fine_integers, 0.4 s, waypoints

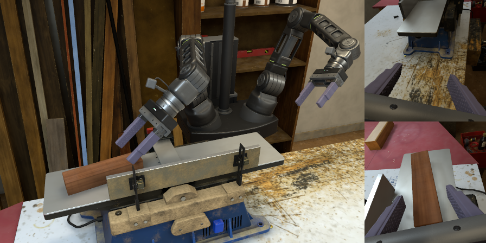R 598 -554 268, 18 -77 -61, -97 -23 0, 76. L 481 92 265, 34 -76 -55, -93 -16 -34, 84. Camera 1299 -598 730, -84 24 -48, 28 96 -1
59810,-55438,26822,18949,-14942,9295,7591,48084,9188,26472,17609,-17778,12561,8381

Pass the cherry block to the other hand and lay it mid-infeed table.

55285,-52635,30373,20503,-13433,10092,8380,48009,9217,26500,17612,-17780,12570,8380
